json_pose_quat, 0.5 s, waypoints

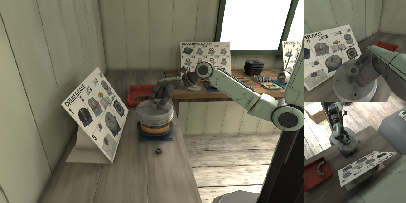R 484 -330 156, 63 19 -75, 29 -96 0, 23, tips 20 27 149, 20 84 150, 8 54 75, -13 52 68. Camera 729 441 575, -25 -85 -45, -96 29 0
{"arm": {"position": [0.484, -0.330, 0.156], "rotation": [0.051, -0.926, -0.136, -0.349], "gripper": 0.023, "thumb": [0.020, 0.027, 0.149], "index": [0.020, 0.084, 0.150], "middle": [0.008, 0.054, 0.075], "ring": [-0.013, 0.052, 0.068]}}

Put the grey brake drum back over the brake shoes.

{"arm": {"position": [0.483, -0.329, 0.125], "rotation": [0.052, -0.923, -0.137, -0.355], "gripper": 0.008, "thumb": [0.025, 0.059, 0.139], "index": [0.025, 0.052, 0.139]}}
